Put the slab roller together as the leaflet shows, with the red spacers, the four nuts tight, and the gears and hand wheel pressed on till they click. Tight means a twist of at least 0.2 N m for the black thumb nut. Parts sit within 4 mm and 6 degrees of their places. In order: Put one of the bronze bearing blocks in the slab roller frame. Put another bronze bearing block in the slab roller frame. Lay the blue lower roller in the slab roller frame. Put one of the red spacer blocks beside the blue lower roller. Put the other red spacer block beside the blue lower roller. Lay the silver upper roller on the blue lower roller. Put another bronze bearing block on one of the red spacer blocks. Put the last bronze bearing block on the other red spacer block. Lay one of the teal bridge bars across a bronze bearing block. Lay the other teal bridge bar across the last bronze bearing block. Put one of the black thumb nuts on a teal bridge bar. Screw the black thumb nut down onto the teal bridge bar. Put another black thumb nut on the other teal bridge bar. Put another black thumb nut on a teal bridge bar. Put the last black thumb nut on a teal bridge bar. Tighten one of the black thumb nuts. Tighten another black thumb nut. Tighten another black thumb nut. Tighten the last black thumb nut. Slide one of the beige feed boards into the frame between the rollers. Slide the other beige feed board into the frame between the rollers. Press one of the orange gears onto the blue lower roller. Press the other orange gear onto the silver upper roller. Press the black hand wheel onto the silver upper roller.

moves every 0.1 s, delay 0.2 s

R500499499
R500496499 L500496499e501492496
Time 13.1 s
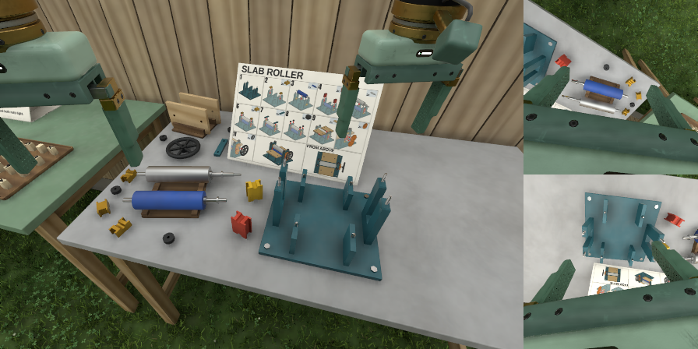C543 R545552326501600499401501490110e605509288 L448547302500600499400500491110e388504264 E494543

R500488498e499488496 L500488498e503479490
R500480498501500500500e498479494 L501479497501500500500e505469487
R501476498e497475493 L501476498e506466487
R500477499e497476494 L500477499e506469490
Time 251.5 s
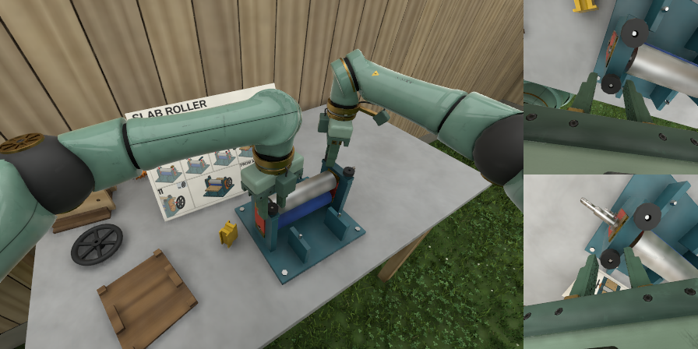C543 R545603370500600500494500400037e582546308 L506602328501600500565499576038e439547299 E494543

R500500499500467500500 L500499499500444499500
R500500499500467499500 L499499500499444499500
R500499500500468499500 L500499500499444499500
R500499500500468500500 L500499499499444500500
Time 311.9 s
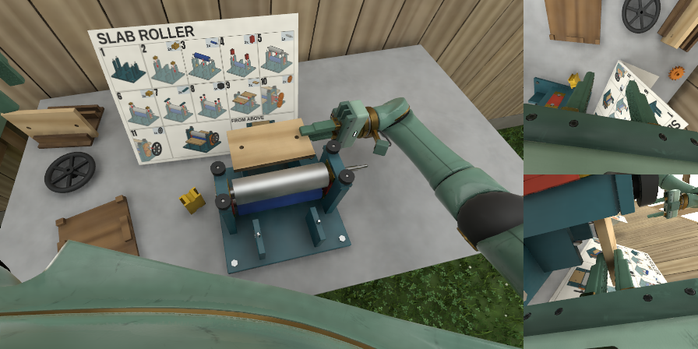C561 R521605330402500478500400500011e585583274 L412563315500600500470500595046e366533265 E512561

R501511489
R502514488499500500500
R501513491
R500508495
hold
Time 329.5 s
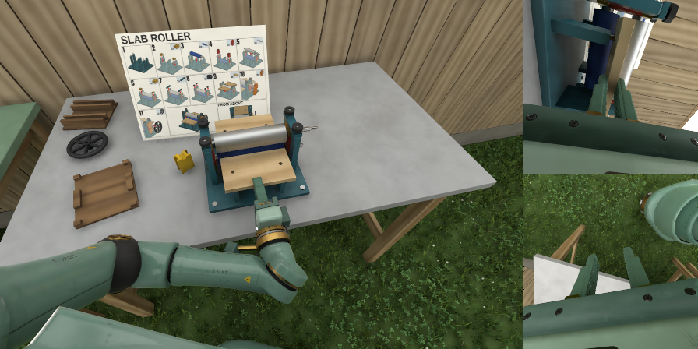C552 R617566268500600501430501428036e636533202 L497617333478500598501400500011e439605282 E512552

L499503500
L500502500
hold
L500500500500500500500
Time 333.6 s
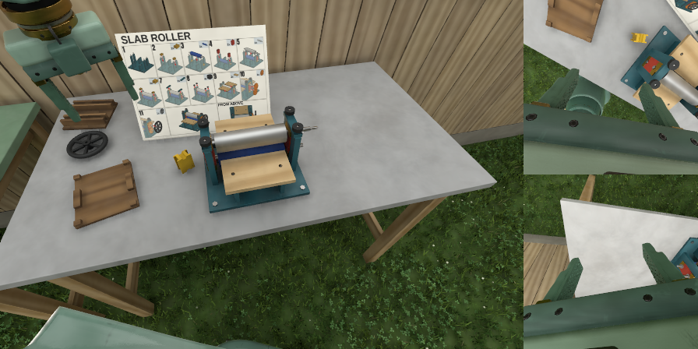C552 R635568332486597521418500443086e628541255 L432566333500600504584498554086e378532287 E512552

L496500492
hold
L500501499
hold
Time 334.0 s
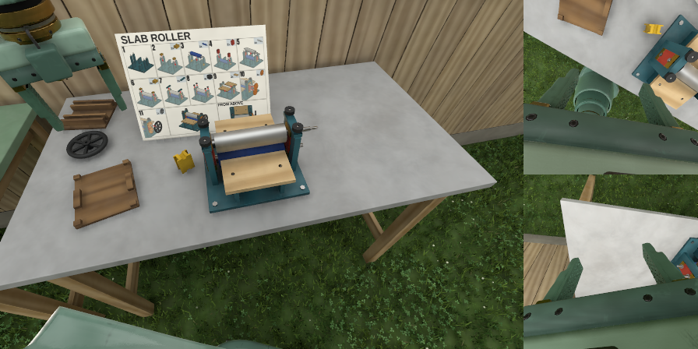C552 R635568332486597521418500443086e628541255 L430566329499600500585501553086e377532285 E512552

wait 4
R499499499
hold
hold
hold
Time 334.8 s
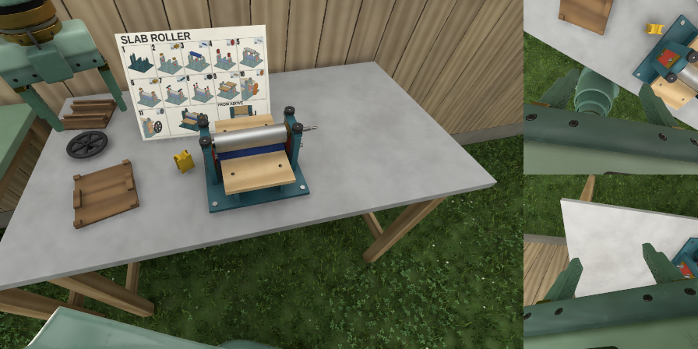C552 R634568332486597521418500443086e628541254 L430566329499600500585501553086e377532285 E512552

B501499502
B504498508
B509496517
B514494527
B518492535
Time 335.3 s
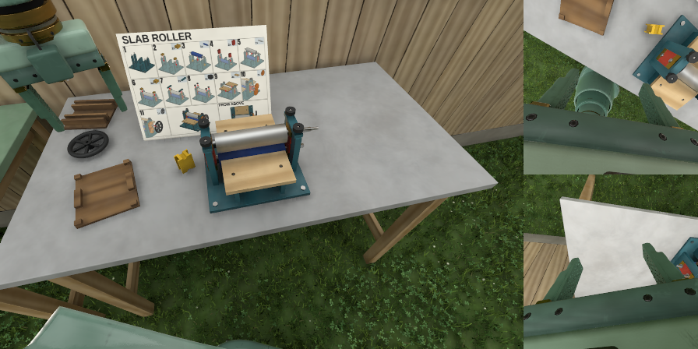C552 R635568332486597521418500443086e628541256 L430566329499600500585501553086e377532285 E512552

B521490542
B523489547
B525488550
B526488551
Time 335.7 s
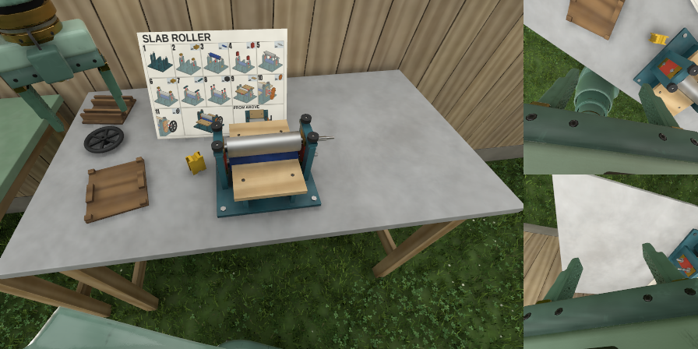C552 R635568332486597521418500443086e628541254 L430566329499600500585501553086e377532285 E512552

B526489551
B525489548
B522490544
B519491538
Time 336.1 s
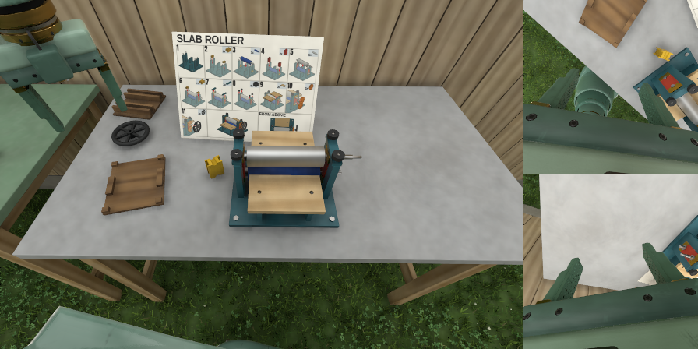C552 R634568332485597521418500443086e628541258 L430566329499600500585501553086e377532284 E512552

B515493530
R500499499 B511495521
B506497512
B504497507
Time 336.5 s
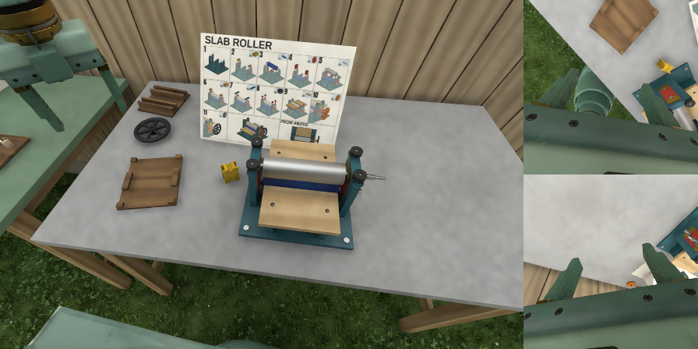C552 R634568332486597521418500443086e628541254 L430566329499600500585501553086e377532285 E512552

B505495513
B510490526
B515484540
B519480550
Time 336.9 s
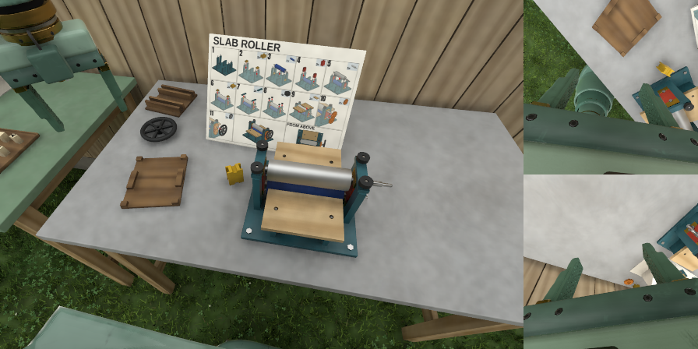C552 R635567332486597521418500443086e629541257 L430566329499600500585501553086e377532285 E512552

B522477558
B525475563
B525475564
B524476560
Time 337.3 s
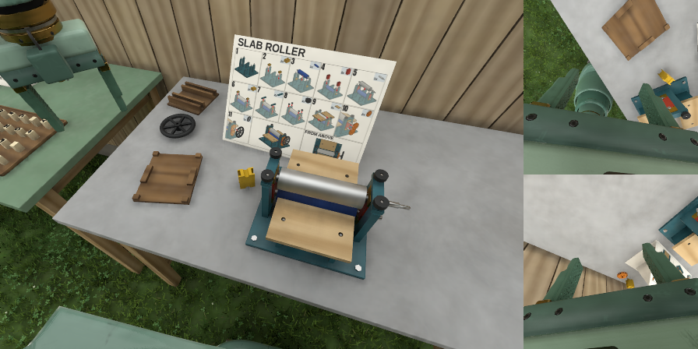C552 R635568332486597521418500443086e628541255 L430566329499600500585501553086e377532285 E512552

B521479553
B517483544
B512488532
B506493517
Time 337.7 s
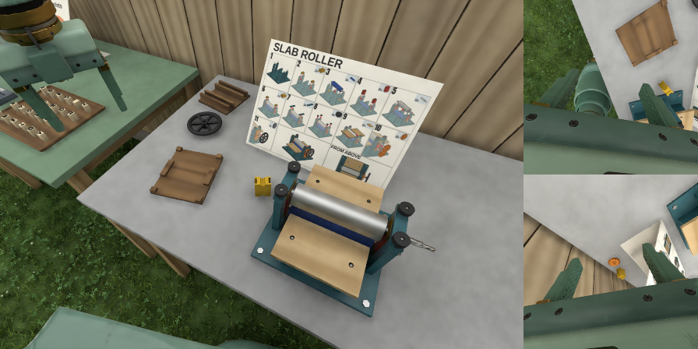C552 R634568332485597521418500443086e628541254 L430566329499600500585501553086e377532285 E512552

B503495510
B503491517
B506483533
B510475549
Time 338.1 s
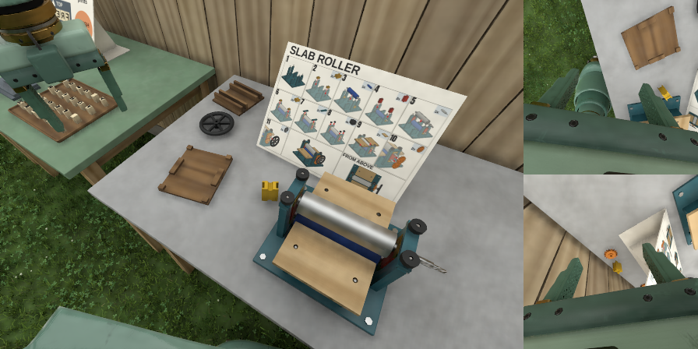C552 R635568332486597521418500443086e628541254 L430566329499600500585501553086e377532285 E512552

B513469561
B514466569
B515465571
B514466569
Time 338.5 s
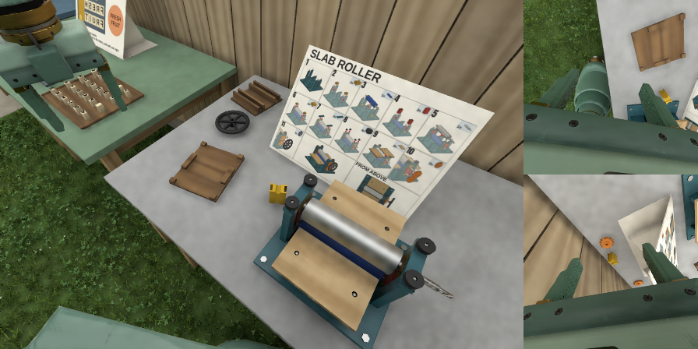C552 R635568332486597521418500443086e628541254 L430566329499600500585501553086e377532285 E512552

B513469562
B510475550
B507482534
B503491517
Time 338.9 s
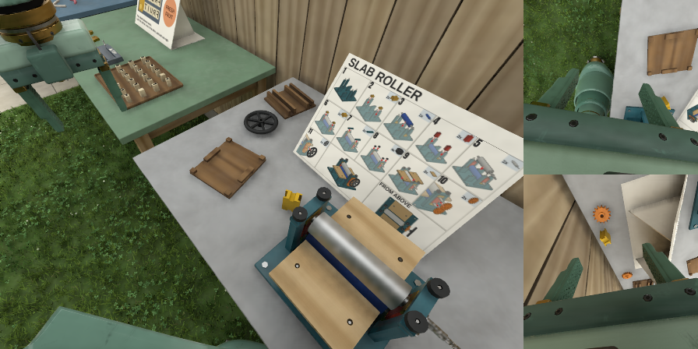C552 R634568332485597521418500443086e628541257 L430566329499600500585501553086e377532284 E512552

hold
hold
hold
hold
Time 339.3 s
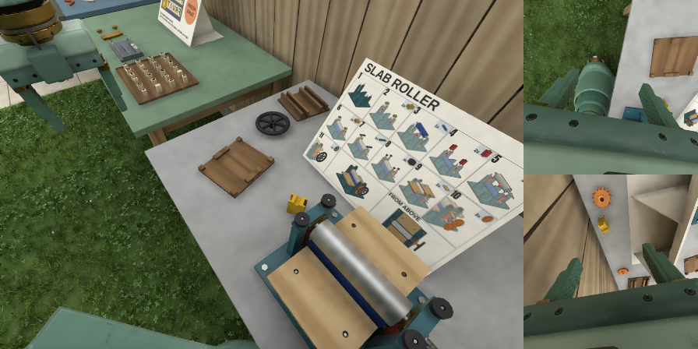C552 R635568332486597521418500443086e628541255 L430566329499600500585501553086e377532285 E512552

hold
hold
hold
R503511500
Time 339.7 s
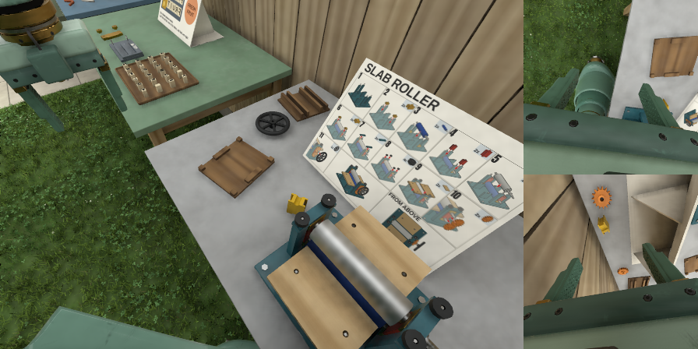C552 R635568332486597521418500443086e628541254 L430566329499600500585501553086e377532285 E512552

R507524500
R506537500
R502543500
R500547500
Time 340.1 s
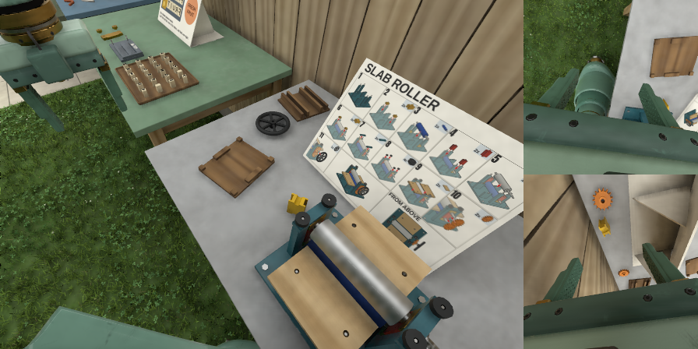C552 R636572332486597521418500443086e628543254 L430566329499600500585501553086e377532285 E512552

R499548500
R499549500
R500548500
R501547500
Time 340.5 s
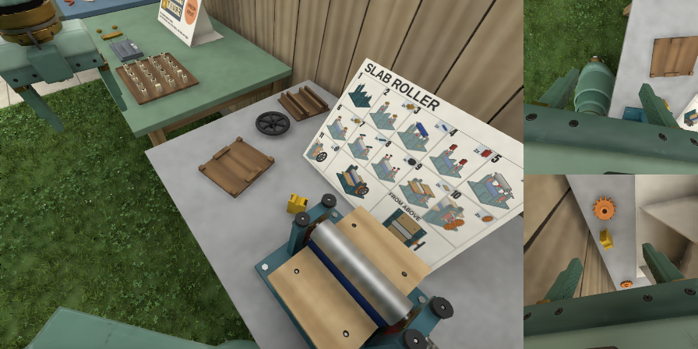C552 R636594332485597521418500443086e628556251 L430566329499600500585501553086e377532285 E512552

R500544500
R499534500
R500522499
R500510499
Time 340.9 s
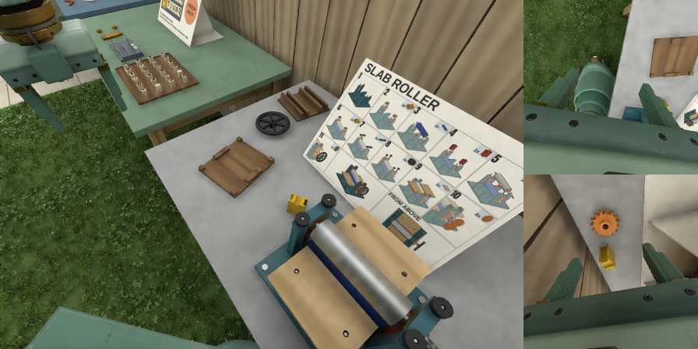C552 R636611332485597521418500443086e626562251 L430566329499600500585501553086e377532285 E512552

hold
hold
R502513501
R504527503
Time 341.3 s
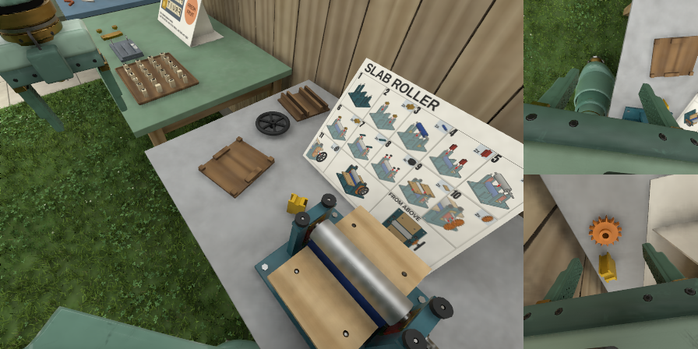C552 R636618332485597521418500443086e625565251 L430566329499600500585501553086e377532285 E512552

R503536504
R501536505
R498532505
R497524505
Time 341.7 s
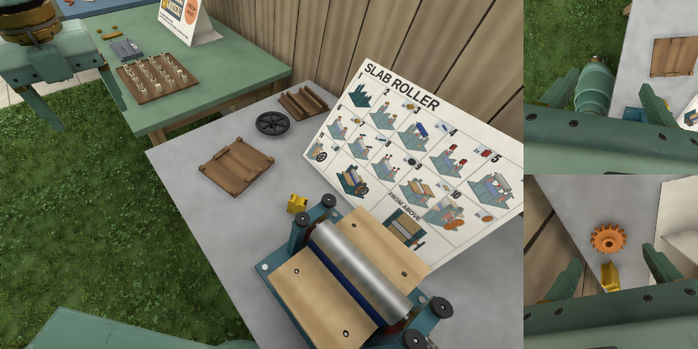C552 R637627333485597521418500443086e622568253 L430566329499600500585501553086e377532285 E512552

R498513503
R500504501
R500500500
hold
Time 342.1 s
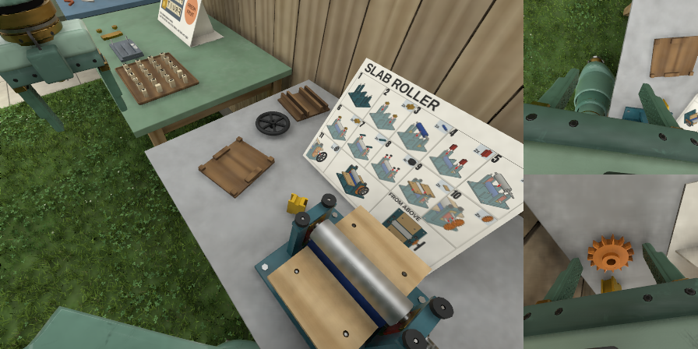C552 R637637335485597521418500443086e617571258 L430566329499600500585501553086e377532285 E512552

hold
hold
R500499499500500500460
R500499499500500500460
R500500500500500500460
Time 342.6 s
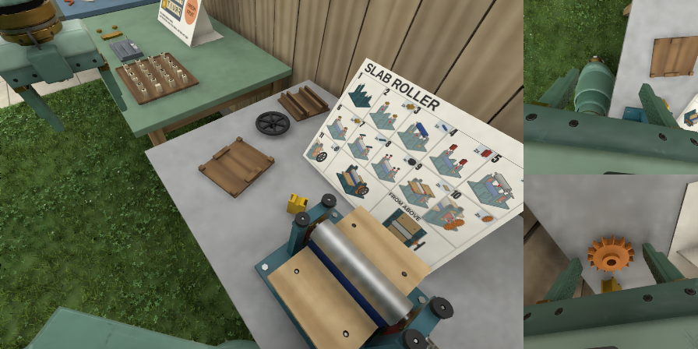C552 R637637335485597521418500443080e617571258 L430566329499600500585501553086e377532285 E512552

R500500500500500500490
R500500500500500500490
R500500500500500500490
R500494497
R498484493
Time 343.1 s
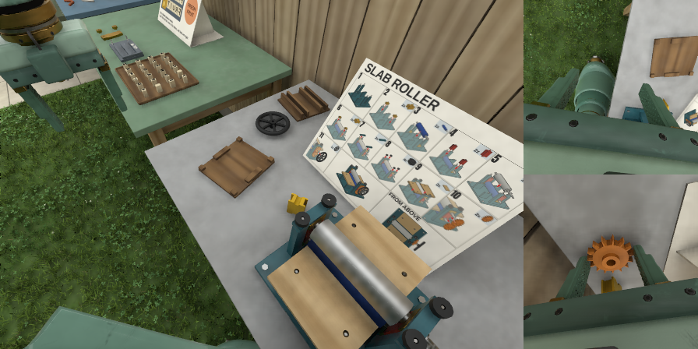C552 R637637335485597521418500443062e617571258 L430566329499600500585501553086e377532285 E512552

R499480482502496500500
R503484468505490501500
R504489458508484502500e523503447
R500492454510478502500
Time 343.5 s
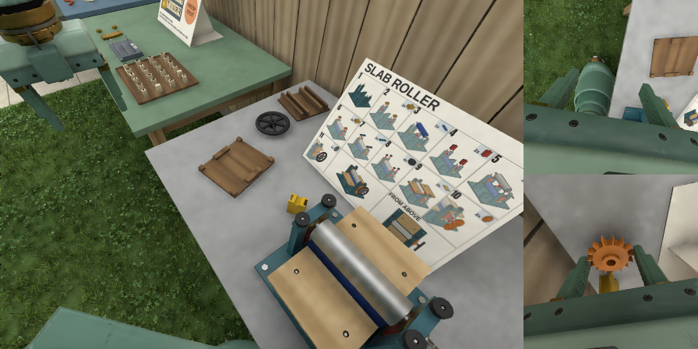C552 R636632330485596522420502440062e624571246 L430566329499600499585501553086e377532285 E512552

R492494454513475502500
R486494455516473501500
R482494456518471500500
R479494458519470499500
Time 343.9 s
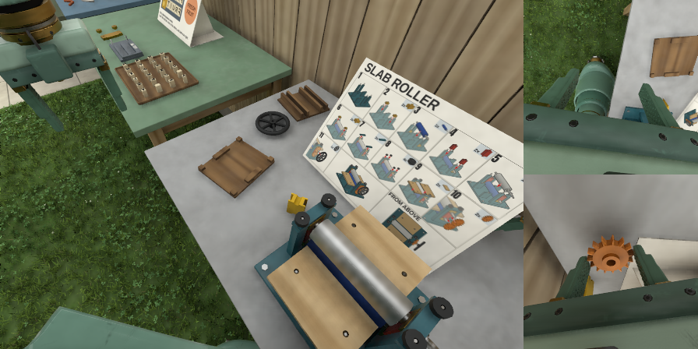C552 R636629314477593530438510422062e630570228 L430566329499600499585501553086e377532285 E512552

R478495463519472498500
R479496469519476498500
R479497474518479498500e498487470
R477498473519478497500e487514463
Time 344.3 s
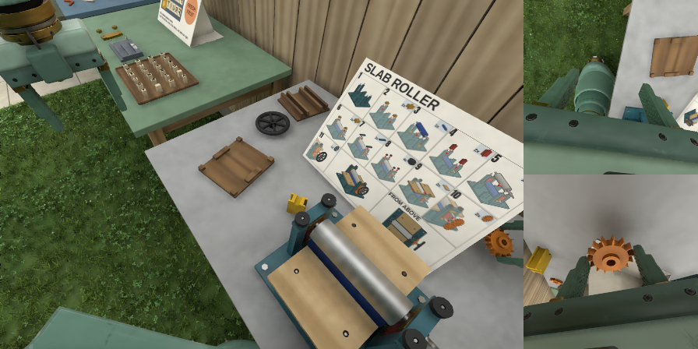C552 R627627296462582542477536409062e634558203 L430566329499600500585501553086e377532285 E512552

R474498467523475495500e476530453
R472497463528474493500
R469496463530475492500
R467497465531476491500
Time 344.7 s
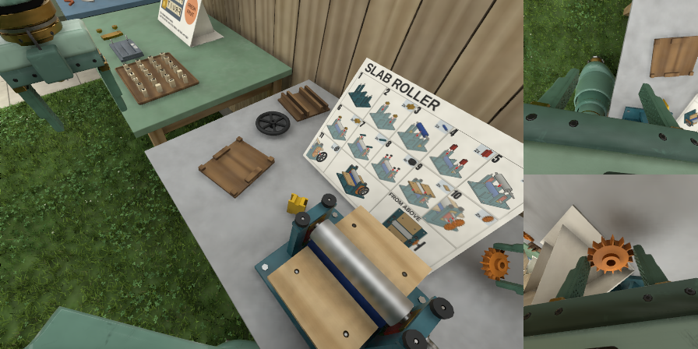C552 R618626285452573550505558419062e630563191 L430566329499600499585501553086e377532285 E512552

R466497466531478491500
R465498467531480491500
R465498467531482491500
R464498468531484490500
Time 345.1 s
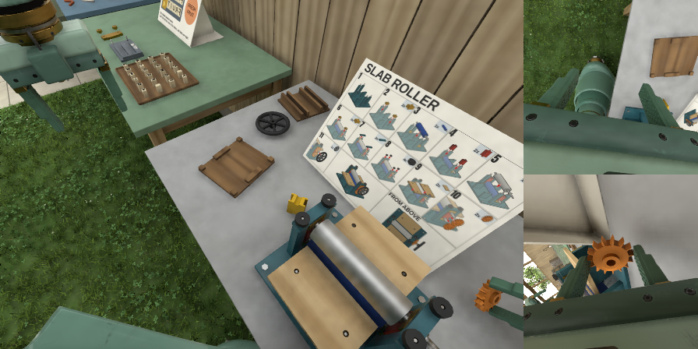C552 R604624269441553561539585464062e611574169 L430566329499600499585501553086e377532285 E512552

R462498468530486490500
R461499469528488491500
R461499471527490491500
R462499475524492492500
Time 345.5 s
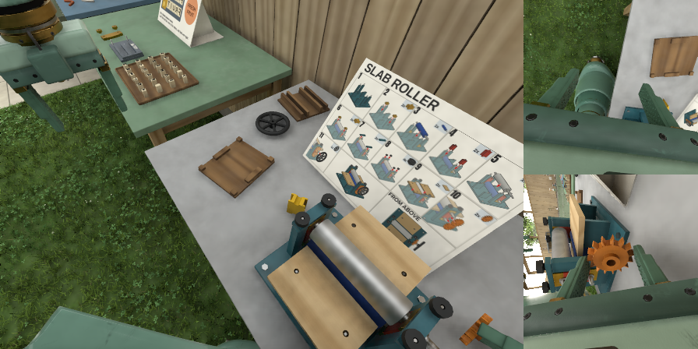C552 R591623257434537566553584506062e598577160 L430566329499600500585501553086e377532285 E512552

R463499479519494494500
R469500486513496497500
R477500493
R486500498
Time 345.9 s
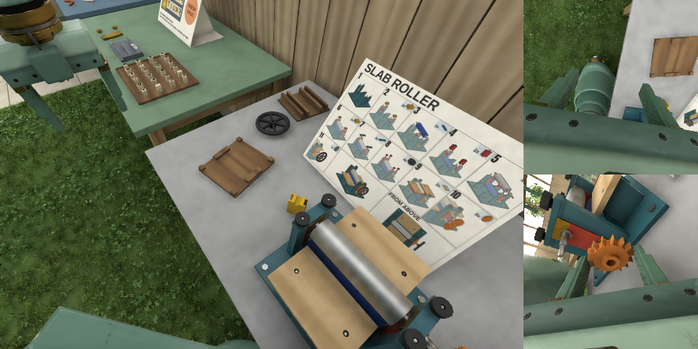C552 R575623246430522568560570539062e584577153 L430566329499600500585501553086e377532285 E512552

R494500500500499500500
hold
hold
hold
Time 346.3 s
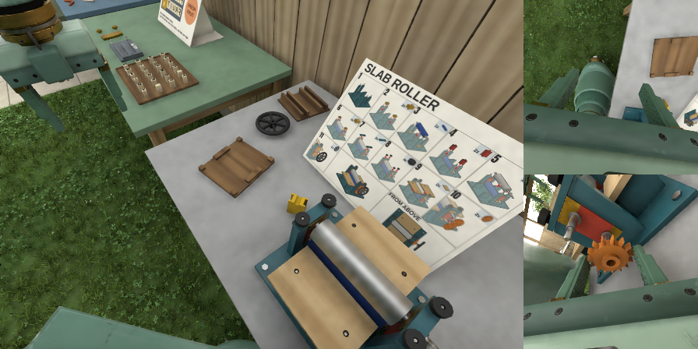C552 R569623245429519568560567544062e580577152 L430566329499600500585501553086e377532285 E512552

hold
R496499502
R492499505499500499500
R491499507
R493499506
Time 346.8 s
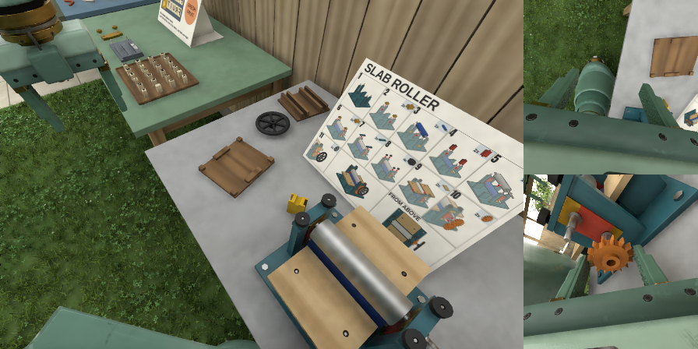C552 R568623245429519567560567544062e580577152 L430566329499600500585501553086e377532285 E512552

R496499504
hold
hold
hold
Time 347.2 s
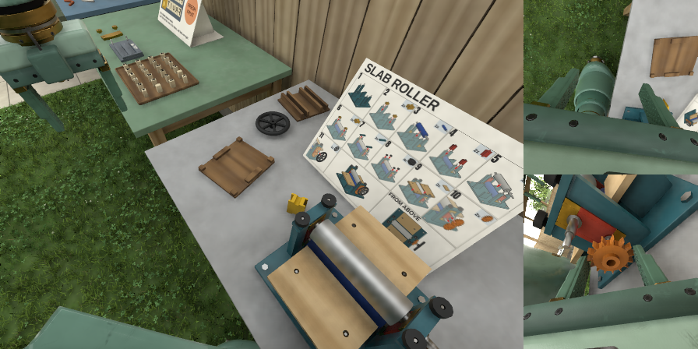C552 R565623248429520567560567544062e579578152 L430566329499600500585501553086e377532285 E512552

R500499501
R499499502
R497499504
R496500505
R496500505
R497499504
